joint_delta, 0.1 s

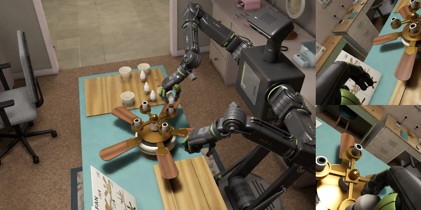R joints 128 31 -119 122 76 -67 98, 433 -89 276, 0 3 -100, 100 -7 -1, 25, tips 15 25 124, 25 65 126, 6 66 125, -10 43 56, -22 42 51. L joints 118 77 -93 102 107 -76 -7, 433 345 368, 0 0 -100, -82 57 0, 49, tips 15 -15 124, 24 -78 125, 6 -79 126, -9 -40 66, -22 -39 60. Torso joints 461. Base. Camera 709 1088 1220, -14 -77 -63, -98 21 -4

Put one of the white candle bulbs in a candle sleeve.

R503397497445582367744485t503521494i498488497m500491497r500500500l500500500 L499500500500500501500501t500501500i500500500m500499500r500500500l500500499 B500500500
